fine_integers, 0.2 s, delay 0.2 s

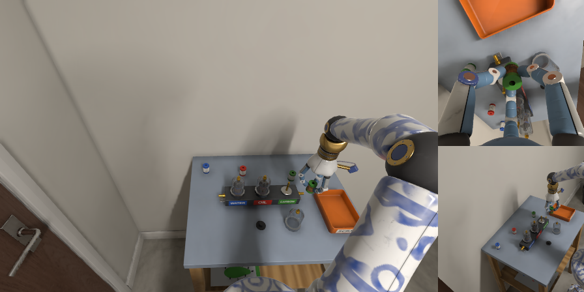R 501 -207 141, 0 1 -100, -63 78 1, 23, tips 0 -18 146, 17 10 146, -18 11 146. Base. Camera 25 148 749, 76 -2 -66, -3 -100 0
50064,-20742,14137,-10444,29612,153,2335,0,-1793,14578,1732,1011,14620,-1819,1059,14564,0,0,0

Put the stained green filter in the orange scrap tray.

44968,-27876,12035,-4877,31035,64,857,0,-812,14099,402,223,13993,-630,341,13964,0,-3,-3
